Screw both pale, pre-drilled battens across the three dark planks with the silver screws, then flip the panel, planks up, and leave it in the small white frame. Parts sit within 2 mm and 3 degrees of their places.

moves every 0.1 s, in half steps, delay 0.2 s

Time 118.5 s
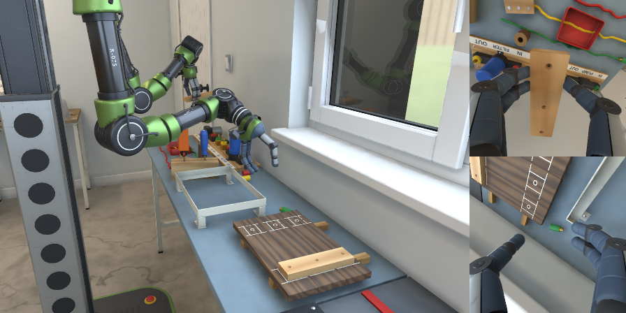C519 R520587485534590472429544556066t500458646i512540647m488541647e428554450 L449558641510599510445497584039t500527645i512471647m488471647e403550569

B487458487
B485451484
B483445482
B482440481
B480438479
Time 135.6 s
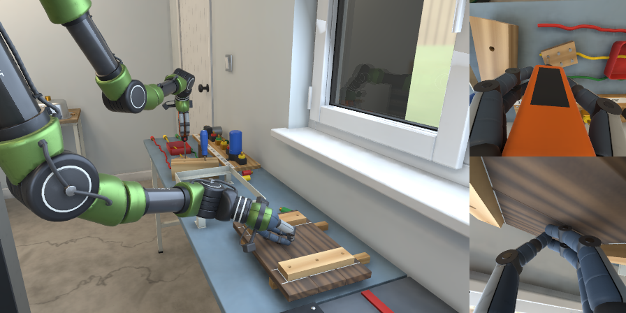C519 R532616432568565533432538563000t500497645i512505646m488506646e431551365 L443590601500600500475500597035t500527644i512474646m488474646e415538504

L499474496
L499454496
Ri500501501 L500438498502500500500
R499504496t500501499i500502501 L501436496
L507438495t500466484i500528489
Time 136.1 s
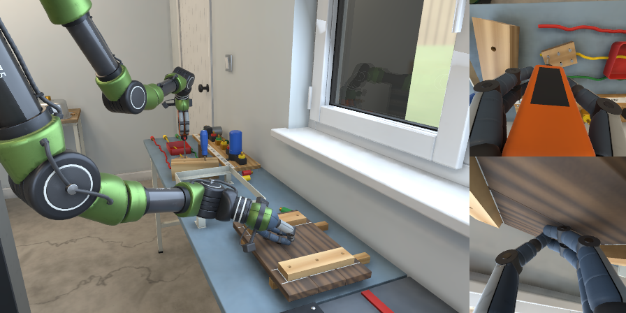C519 R532616432568566533432538563000t500496645i512503645m488506646e431551365 L443587601500600500475500597035t500527644i512475646m488474646e415538504

L525444492502504498500
Ri500502501 L551448483505508497500
L584448466505514495500
Rt500501499 L608446449507518495500
Ri500503501 L621446428507520495500
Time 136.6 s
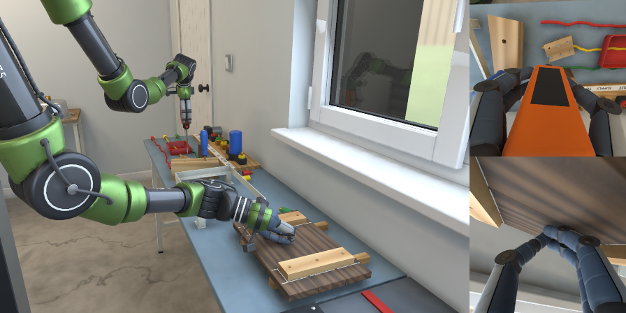C519 R532616432568565533432538563000t500496645i512503645m488506646e431551365 L449573599501600502478498597035t500527644i512475646m488475646e418538503

L623452415507520495500
L617460400505522495500
L609468386503522494500
L597476372501520496500
Rt500501500 L588484365500520498500
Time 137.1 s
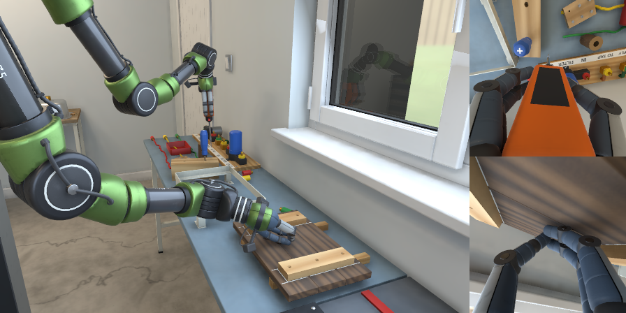C519 R532616432568565533432538563000t500496644i512503644m488505646e431551365 L474564584505600507492494599035t500527644i512475646m488475646e425539497

L575492357500520500500
L566500352498518502500
L556504348495518503500
L548510345495518505500
Rt500500499 L546514345495518507500
